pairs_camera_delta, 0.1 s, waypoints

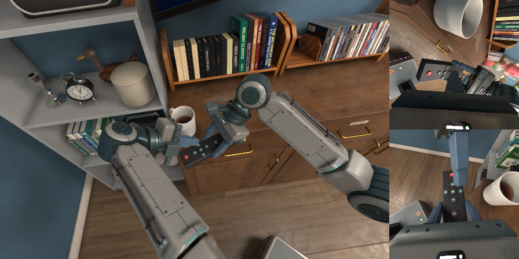R 50 49 558, -42 67 62, -42 -74 52, 52. L -4 33 524, 75 3 66, 32 -89 -33, 0. Camera 577, -8 -56 -83

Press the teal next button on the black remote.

R: position x=+31 y=-12 z=+18 rotation rx=+0.1 ry=+0.2 rz=+0.6 grip=-10 | L: position x=-21 y=+12 z=-18 rotation rx=-0.3 ry=+0.0 rz=+0.1
